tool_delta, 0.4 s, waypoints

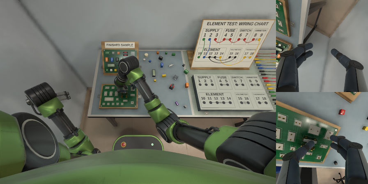R -61 723 359, 19 98 10, 88 -22 43, 42, tips 0 -29 145, 12 29 146, -12 30 147. L -419 652 262, 3 91 42, -93 18 -33, 48, tips 0 33 145, 12 -32 147, -12 -32 147. Base. Head 0 65. Camera 741, 0 91 42, 100 0 0

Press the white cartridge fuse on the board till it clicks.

R499498514499499500502t500497500i500499500m500500500 L500500500500500500500t500500500i500500500m500500500 B500500500
